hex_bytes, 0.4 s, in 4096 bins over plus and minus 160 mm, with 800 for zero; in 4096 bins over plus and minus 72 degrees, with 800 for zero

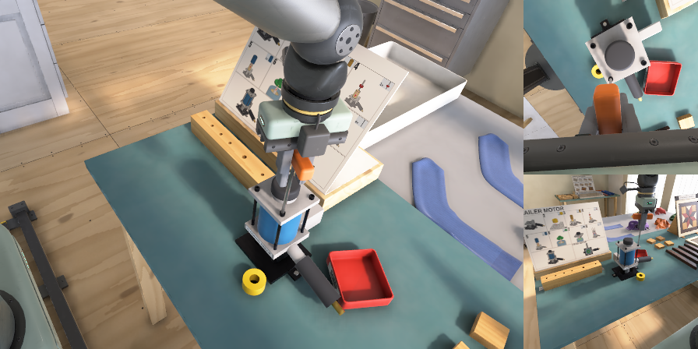R 80 382 382, -1 100 0, 96 1 28, 19. Camera 1474, 7 71 70, 100 -9 0

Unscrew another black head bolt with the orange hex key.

80D8117FE7FD7F7258FFF
